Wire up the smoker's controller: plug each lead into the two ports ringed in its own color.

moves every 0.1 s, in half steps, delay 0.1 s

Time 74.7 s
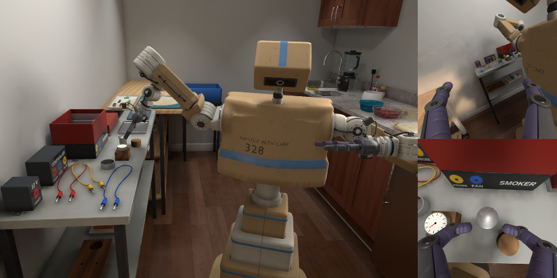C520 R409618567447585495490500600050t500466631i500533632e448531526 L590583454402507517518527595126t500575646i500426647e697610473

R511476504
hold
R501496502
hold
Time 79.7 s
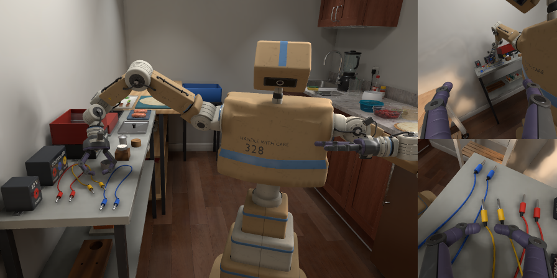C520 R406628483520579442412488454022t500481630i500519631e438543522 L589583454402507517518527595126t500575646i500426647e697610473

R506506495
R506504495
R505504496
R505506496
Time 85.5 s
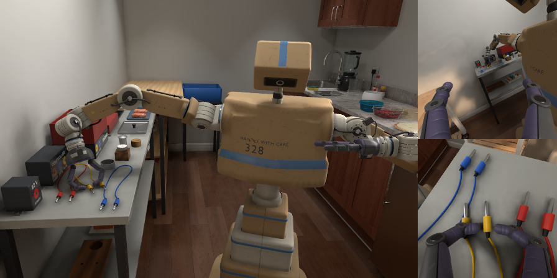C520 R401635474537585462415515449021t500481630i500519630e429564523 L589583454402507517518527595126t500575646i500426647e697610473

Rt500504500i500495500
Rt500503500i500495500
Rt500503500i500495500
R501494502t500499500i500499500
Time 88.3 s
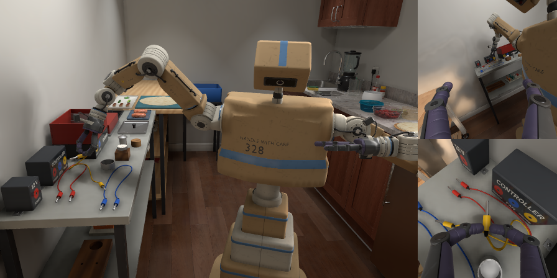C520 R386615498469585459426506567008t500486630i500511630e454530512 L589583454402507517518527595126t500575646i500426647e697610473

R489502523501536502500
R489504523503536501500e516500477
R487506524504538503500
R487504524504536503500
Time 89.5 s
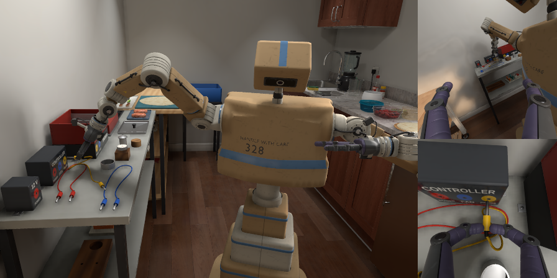C520 R377624511448585494489500599008t500486630i500511631e458536496 L590583454402507517518527595126t500575646i500426647e697610473

R498508501
hold
R501498502
hold
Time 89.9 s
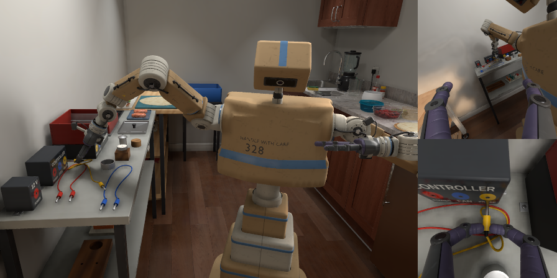C520 R377627511448585495490500599008t500486630i500511631e456538496 L590583454402507517518527595126t500575646i500426647e697610473

hold
hold
hold
R499498503
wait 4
R496496502
R492496502
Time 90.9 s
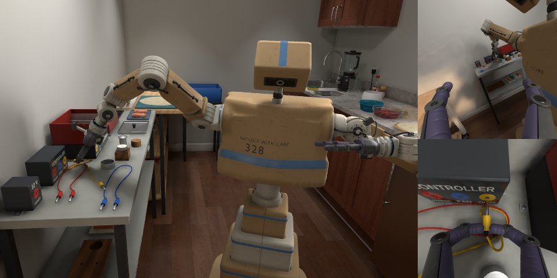C520 R377627512448585495490500599008t500486630i500511631e456538496 L590583454402507517518527595126t500575646i500426647e697610473

R492496502e495498509
R492498502
R491496500
R491498500
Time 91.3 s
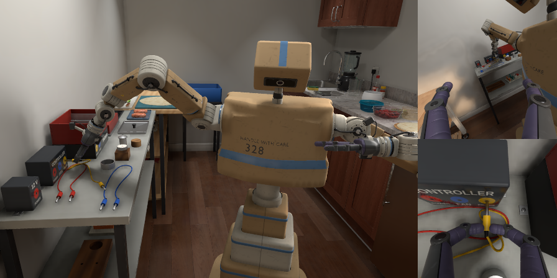C520 R375626512448585495490500599008t500487630i500511631e455538497 L590583454402507517518527595126t500575646i500426647e697610473

R492498502
R492498502
R494498501
Rt500514490i500481487
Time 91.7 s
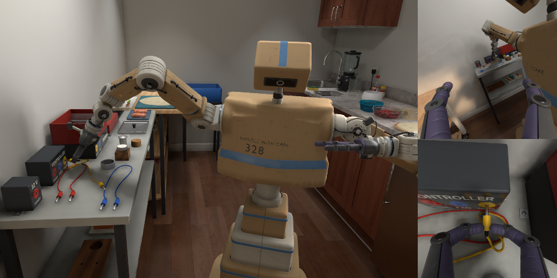C520 R373626511448585495490500599008t500487630i500511631e454539498 L590583454402507517518527595126t500575646i500426647e697610473

R494498501t500516488i500477484
R492498502t500518486i500474480
R492498502t500520484i500471477
R489496501t500522482i500468473
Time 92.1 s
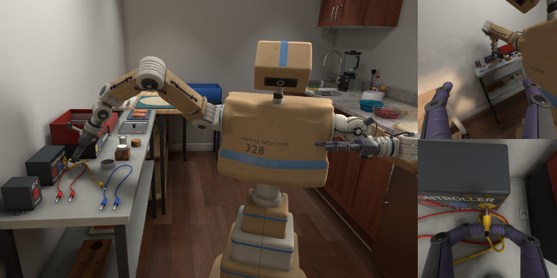C520 R372627511448585495490500599008t500487630i500511631e453539498 L590583454402507517518527595126t500575646i500426647e697610473

R489498501t500524480i500466469
R487498502
R487498502
R485500501
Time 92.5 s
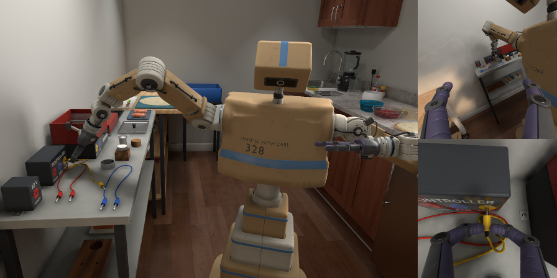C520 R372626511448585495490500599008t500487630i500511631e453539498 L590583454402507517518527595126t500575646i500426647e697610473

R486500502
R483498502
R499500503500500500500
hold
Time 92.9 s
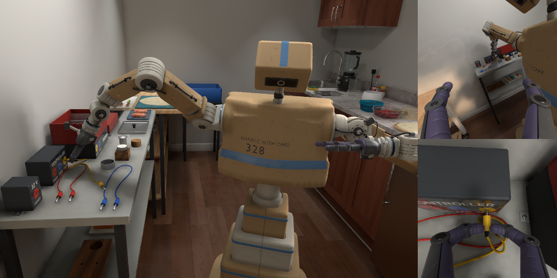C520 R371626511449586495490500599008t500487630i500511631e452540499 L590583454402507517518527595126t500575646i500426647e697610473

Ri500466468
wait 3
Rt500516489i500476483
R502500504t500503498i500495498
R506502504t500498500i500501500
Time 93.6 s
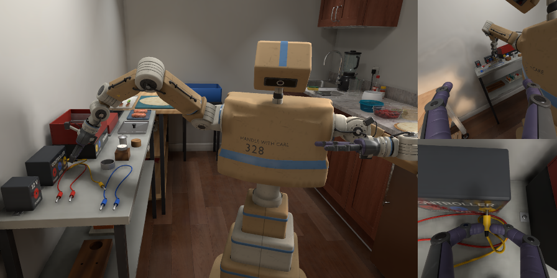C520 R371626511448586495490500599008t500487630i500511631e452539498 L590583454402507517518527595126t500575646i500426647e697610473

R511504504t500496500i500504500
R517506503t500494500i500507500
R517504503i500507500
R510500502t500499500i500503500
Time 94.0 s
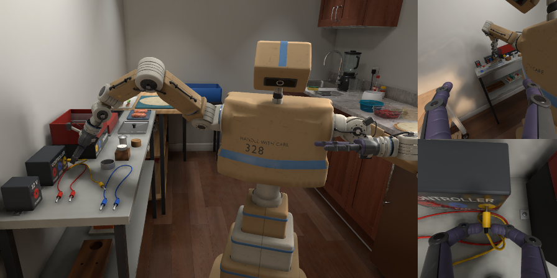C520 R373627511449586495490500599014t500483631i500514631e453539497 L589583454402507517518527595126t500575646i500426647e697610473

hold
Rt500502500
hold
Rt500506500i500494500
R504498503
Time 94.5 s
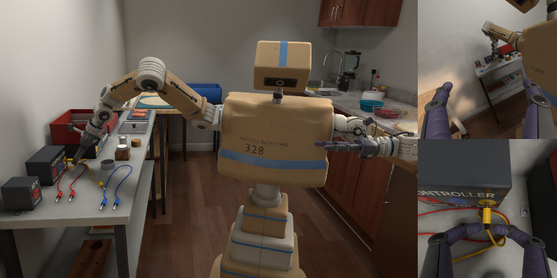C520 R374628511448586495490500599018t500483631i500517631e454539497 L590583454402507517518527595126t500575646i500426647e697610473

R505498502
Rt500503499i500494499
R501496502t500503500i500494500
R492496502t500503500
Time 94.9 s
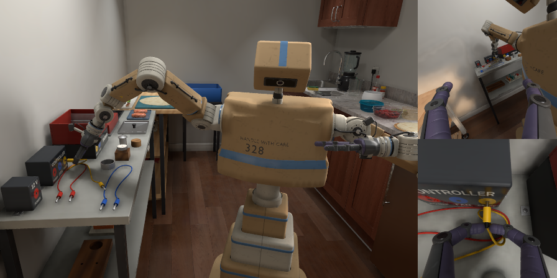C520 R374628511448586495490500599006t500488630i500510631e454539497 L590583454402507517518527595126t500575646i500426647e697610473

R487498500t500498500i500494500
R482498500t500500499i500498499
R475498499499500503500t500509494i500485490
R468496498t500519487i500474478
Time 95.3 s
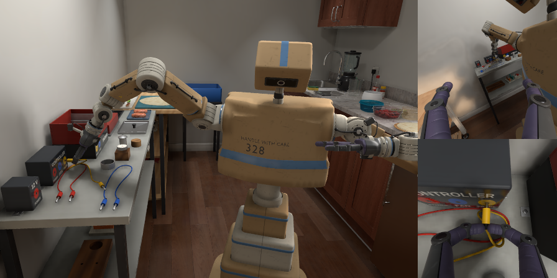C520 R373628511449586495490500599003t500488629i500507631e453540497 L590583454402507517518527595126t500575646i500426647e697610473

R466496499t500524482i500467468
R473498500i500467468
R476494501
R473494500
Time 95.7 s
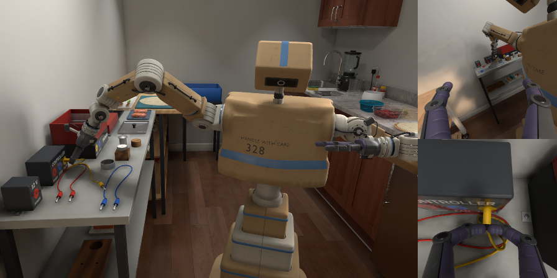C520 R371628511449586494490500599000t500490628i500507630e451541498 L590583454402507517518527595126t500575646i500426647e697610473

hold
hold
R487496502t500522483i500467469
R499496503t500516489i500475480
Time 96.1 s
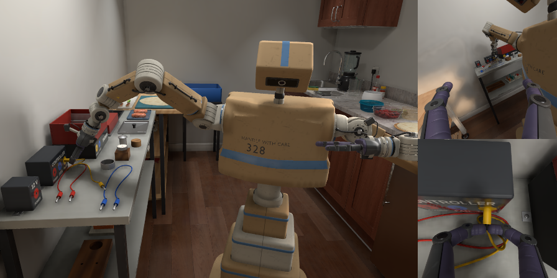C520 R371628511449586494490500599000t500490628i500507630e451541498 L590583454402507517518527595126t500575646i500426647e697609472

R501496502t500502498i500494494
R502492504t500491501i500510500
R505480502t500489502i500513501
R510470502500498500500t500489503i500514502
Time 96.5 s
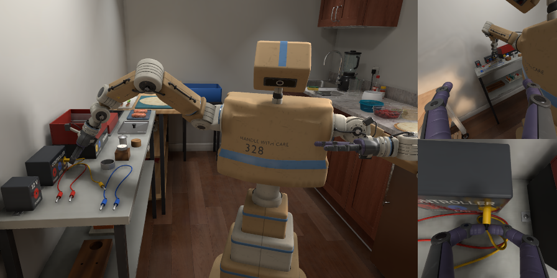C520 R371627511448585495490500599007t500487628i500510629e452540497 L589583454402507517518527595126t500575646i500426647e697610473

R516462501500492500500t500495501i500508501e520474508
R520460499500486500500t500499500i500502500e520470515
R522466494498480501500t500501499i500499500
R522478491498472501500
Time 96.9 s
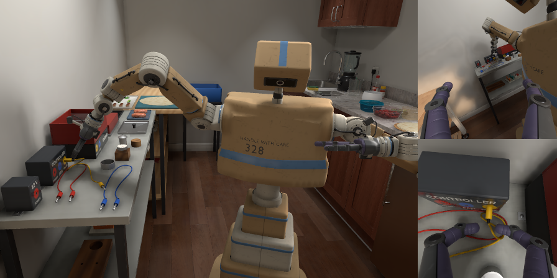C520 R374620510448585490482500598025t500479630i500520630e456535499 L590583454402507517518527595126t500575646i500426647e697610473

R522486490498466501500t500501500
R519492489498464501500
R519494489498464501500
R521494488497464499500
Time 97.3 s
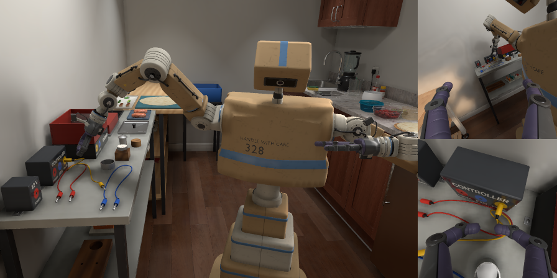C520 R379617507452584477458501591023t500480630i500519630e457532503 L590583454402507517518527595126t500575646i500426647e697610473

R520492486496462500500
R518494487496462500500
R519494489497462499500
R519496489497462499500e484498532
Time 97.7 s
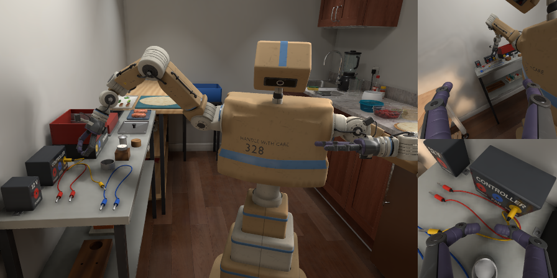C520 R383616503460584462434503575022t500480630i500519630e454531509 L590583454402507517518527595126t500575646i500426647e697610473

R520498486497462499500e484502530
R519498484497464499500e482510518
R518498487497464499500e480514514
R518498487497464499500
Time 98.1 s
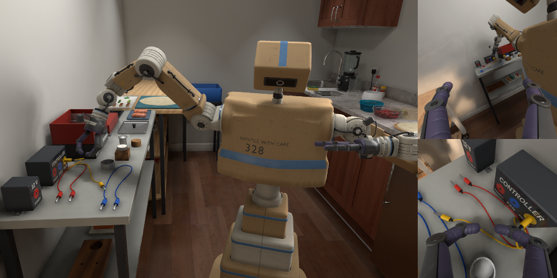C520 R388616500473583452416504554022t500480630i500519630e451532515 L590583454402507517518527595126t500575646i500426647e697610473

R518498487497462499500
R518498487497462499500
R518498487497464499500
R520498486496464497500
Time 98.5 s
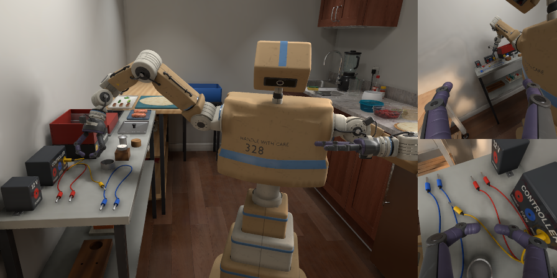C520 R392617496488583445404505527022t500480630i500519630e446535519 L590583454402507517518527595126t500575646i500426647e697610473

R520500486496464497500e481514529
R518502487499462498500e482512536
R517504485499464498500e482518531
R519508484499464498500e476526523
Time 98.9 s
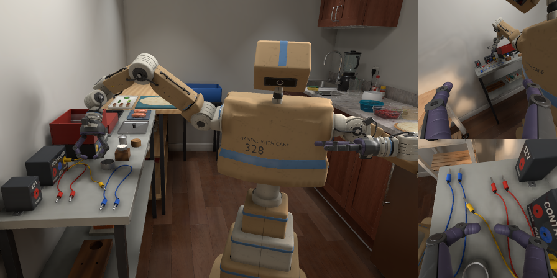C520 R396617493506582443400506499022t500480630i500519630e442538526 L589583454402507517518527595126t500575646i500426647e697610473

R519512484498464496500
R519516484498464496500
R519518484499462498500e475538517
R519516484499462498500
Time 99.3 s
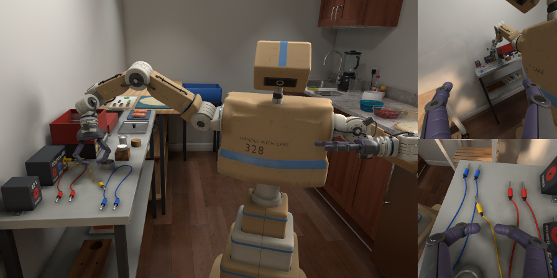C520 R400621489523581447405509471022t500480630i500519630e437545529 L589583454402507517518527595126t500575646i500426647e697610473

R519514484498466496500
R519516484499468498500
R514514489499474498500
R512512492499482498500
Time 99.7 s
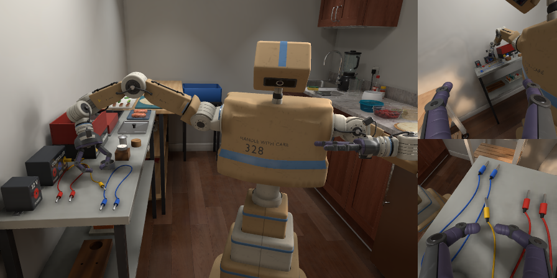C520 R404625485538581454415510448022t500480630i500519630e432554532 L589583454402507517518527595126t500575646i500426647e697610473

R508510494500492500500
R505506497500496500500
hold
hold
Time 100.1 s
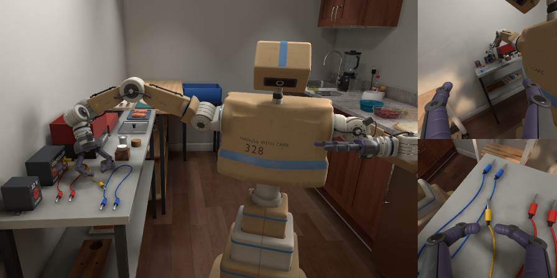C520 R405628484541580457419511442022t500480630i500519630e430558531 L589583454402507517518527595126t500575646i500426647e697610473

hold
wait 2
R504496500
hold
hold
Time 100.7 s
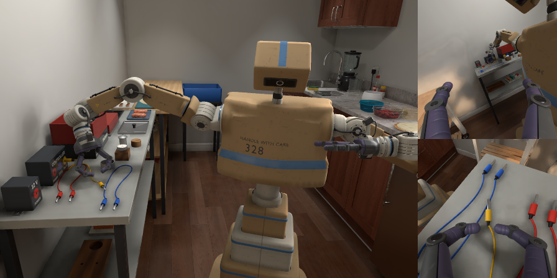C520 R405628484541580456419510442022t500480630i500519630e430558531 L589583454402507517518527595126t500575646i500426647e697610473

hold
R505502497
R510508493
R513516489
R515522486499502498500
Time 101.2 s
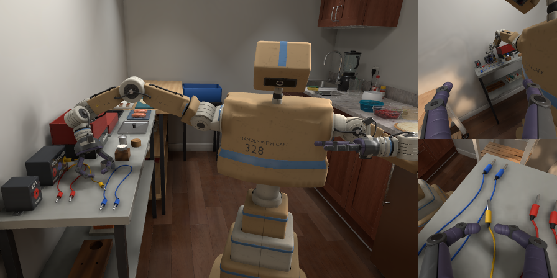C520 R406629483541580457419510442022t500480630i500519630e430558529 L589583454402507517518527595126t500575646i500426647e697610473

R514522487
R512518492
R507512497
R504504498
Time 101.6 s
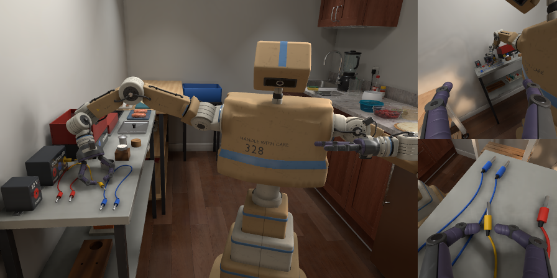C520 R409634480542580456419511443022t500480630i500519630e431558525 L589583454402507517518527595126t500575646i500426647e697610473

R503500501
R503498501
R503496501
hold
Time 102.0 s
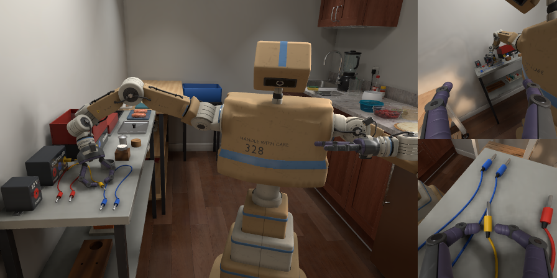C520 R409635479542580456419511443022t500480630i500519630e430558524 L589583454402507517518527595126t500575646i500426647e697610473

Rt500504500i500495500
R503498501
Rt500504500i500495500
Rt500503500i500495500
Rt500503500i500495500
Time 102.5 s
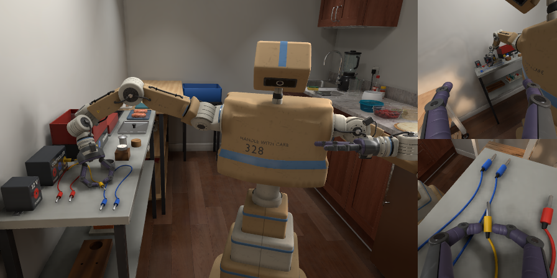C520 R409636479542580456419511443014t500484630i500515631e431558524 L589583454402507517518527595126t500575646i500426647e697610473

Rt500503500i500495500
Rt500503498i500494497
R502492504t500512491i500480486
R502482504t500520484i500470473
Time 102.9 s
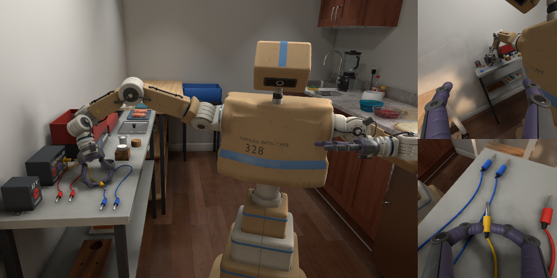C520 R409635479542580456419511443009t500486630i500512631e431558524 L589583454402507517518527595126t500575646i500426647e697610473

R501466506500502500500t500522482i500467469
R499454512500506500500t500522483i500467470e511468519
R499448521500514500500t500519486i500470476e520452524
R499448530501522502500t500516489i500474481e527444518
